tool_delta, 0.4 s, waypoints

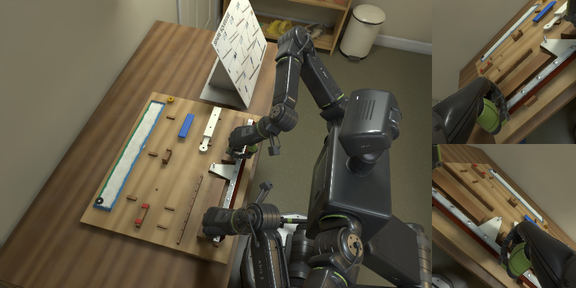R 108 898 635, 0 100 -1, -99 0 13, 0, tips 18 39 106, 19 51 108, 6 43 69, -10 41 61, -21 40 55. L 40 898 388, 0 100 0, 91 0 -40, 0, tips 18 -39 105, 20 -50 106, 7 -43 71, -10 -40 62, -21 -39 57. Base. Camera 945, 3 79 61, 100 -4 0

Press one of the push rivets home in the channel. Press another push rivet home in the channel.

R499500513500500500501t500502499i500498499m500500500r500500500l500500500 L500500512500500500500t500500500i500501500m500500495r500499496l500499497 B500500500
